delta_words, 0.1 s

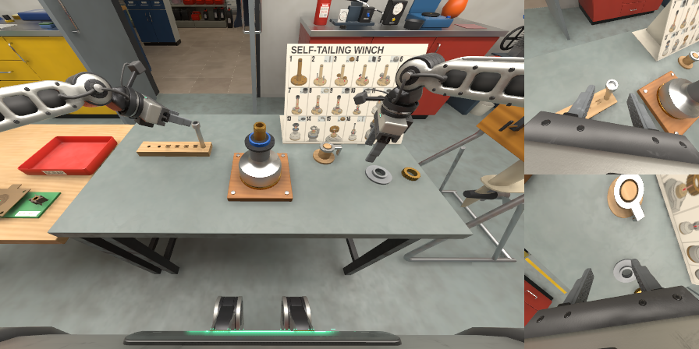R 320 348 389, 0 100 0, 34 0 94, 68. L -254 303 482, 48 67 57, 76 0 -65, 58. Base. Head 0 50. Camera 470, 0 77 64, 100 0 0

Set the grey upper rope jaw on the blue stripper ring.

R right 47 down 21 away 1 tipaway 0 L right 0 B500500500
